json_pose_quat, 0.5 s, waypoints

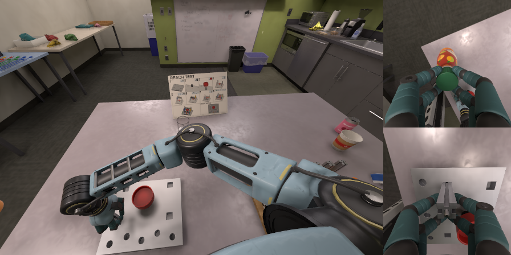R 354 156 852, 1 0 -100, 94 -35 1, 17, tips 19 -17 130, 19 16 131, -19 6 127, -19 -6 127. L 491 471 1146, 0 0 -100, 74 -67 0, 16, tips 19 16 130, 19 -16 130, -19 -13 130, -19 12 130. Base. Camera 128 -31 1420, 64 -31 -70, -43 -90 0
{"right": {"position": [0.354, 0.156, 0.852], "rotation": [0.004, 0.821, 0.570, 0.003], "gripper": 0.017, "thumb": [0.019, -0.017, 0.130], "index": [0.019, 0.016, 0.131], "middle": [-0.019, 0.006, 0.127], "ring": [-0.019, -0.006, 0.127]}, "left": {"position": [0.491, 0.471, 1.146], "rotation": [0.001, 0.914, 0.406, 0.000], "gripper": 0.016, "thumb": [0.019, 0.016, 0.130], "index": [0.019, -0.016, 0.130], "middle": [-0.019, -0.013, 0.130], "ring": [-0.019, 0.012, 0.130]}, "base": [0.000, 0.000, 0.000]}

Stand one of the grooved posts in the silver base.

{"right": {"position": [0.355, 0.156, 0.853], "gripper": 0.022, "thumb": [0.019, -0.021, 0.131], "index": [0.019, 0.020, 0.131], "middle": [-0.019, 0.009, 0.127], "ring": [-0.019, -0.009, 0.127]}, "left": {"position": [0.491, 0.471, 1.148], "gripper": 0.000, "thumb": [0.017, -0.009, 0.117], "index": [0.024, 0.020, 0.106], "middle": [-0.013, 0.015, 0.113], "ring": [-0.013, -0.017, 0.113]}}
